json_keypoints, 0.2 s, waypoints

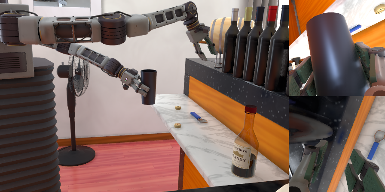R 875 -399 1136, 50 -17 -85, -81 25 -53, 45. L 648 -228 947, 53 -73 -43, 81 58 1, 74. Camera -88 -1406 1290, 50 83 -26, 86 -51 2
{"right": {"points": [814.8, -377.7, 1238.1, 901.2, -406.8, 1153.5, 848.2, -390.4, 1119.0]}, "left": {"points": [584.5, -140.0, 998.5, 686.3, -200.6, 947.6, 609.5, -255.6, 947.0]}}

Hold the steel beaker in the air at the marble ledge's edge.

{"right": {"points": [814.6, -378.0, 1238.1, 901.0, -407.1, 1153.6, 848.1, -390.7, 1119.0]}, "left": {"points": [584.1, -140.0, 998.4, 682.2, -203.3, 947.5, 613.2, -252.8, 947.0]}}
